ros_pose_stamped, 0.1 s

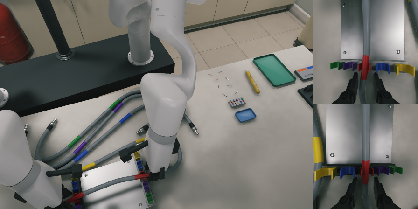R 604 -106 48, 25 22 -94, 97 -5 24, 34. L 624 159 50, 21 -29 -93, -96 9 -25, 33. Camera 848 78 727, -53 23 -82, 39 92 0
right_pose: {position: {x: 0.6039, y: -0.1057, z: 0.0482}, orientation: {x: 0.703, y: 0.691, z: 0.167, w: 0.009}}
right_gripper: {position: 0.0344}
left_pose: {position: {x: 0.6238, y: 0.1587, z: 0.0499}, orientation: {x: 0.649, y: -0.738, z: 0.182, w: 0.015}}
left_gripper: {position: 0.0330}

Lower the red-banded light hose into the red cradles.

right_pose: {position: {x: 0.6040, y: -0.1059, z: 0.0488}, orientation: {x: 0.704, y: 0.691, z: 0.167, w: 0.010}}
right_gripper: {position: 0.0413}
left_pose: {position: {x: 0.6242, y: 0.1594, z: 0.0506}, orientation: {x: 0.650, y: -0.738, z: 0.182, w: 0.015}}
left_gripper: {position: 0.0407}
